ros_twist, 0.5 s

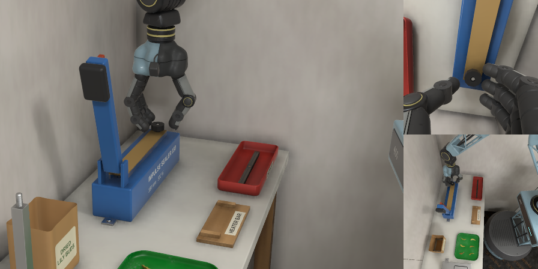R 632 -299 929, 0 0 -100, 100 -4 0, 37, tips 0 -31 176, 30 28 178, 0 29 178, -30 28 178. Base. Camera 430 1016 1428, 8 -92 -37, -99 -10 3

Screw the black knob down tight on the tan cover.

twist: {linear: {x: 0.019, y: 0.005, z: 0.000}, angular: {x: 0.00, y: -0.01, z: 1.85}}
gripper: {position: 0.037}
thumb: {thumb_x: 0.000, thumb_y: 0.000, thumb_z: 0.000}
index: {index_x: 0.000, index_y: 0.000, index_z: 0.000}
middle: {middle_x: 0.000, middle_y: 0.000, middle_z: 0.000}
ring: {ring_x: 0.000, ring_y: 0.000, ring_z: 0.000}
cmd_vel: {linear: {x: 0.000, y: 0.000}, angular: {z: 0.000}}
